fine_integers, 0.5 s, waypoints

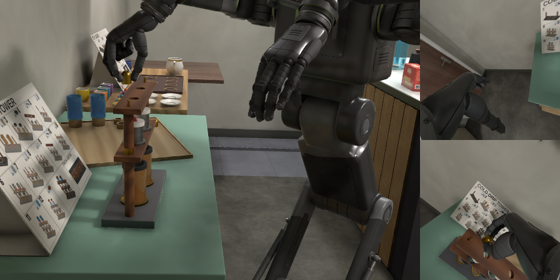R 545 -172 340, -1 0 -100, 78 -62 -1, 13, tips 15 32 124, 24 60 125, 7 61 125, -10 43 56, -22 42 51. L 512 200 344, 0 0 -100, -100 0 0, 96, tips 15 12 123, 21 -106 124, 4 -106 125, -13 -107 122, -28 -104 102. Base. Camera 1140 632 528, -70 -65 -31, -69 72 4
54545,-17159,33966,-28273,-13584,138,1277,1492,3250,12385,2393,5998,12533,651,6056,12491,-1003,4333,5559,-2198,4183,5110,51167,20047,34370,22220,-22202,9,9600,1507,1198,12309,2108,-10566,12423,399,-10620,12530,-1253,-10689,12155,-2813,-10438,10221,0,0,0

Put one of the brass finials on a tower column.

56413,-14101,32095,-27689,-14845,112,0,1792,4550,11985,2193,5098,12232,638,5426,12210,-1015,4360,5530,-2124,4101,5103,51160,20064,34390,22226,-22205,8,9600,1507,1198,12309,2108,-10566,12423,399,-10620,12530,-1253,-10689,12155,-2813,-10438,10221,-14,4,-4
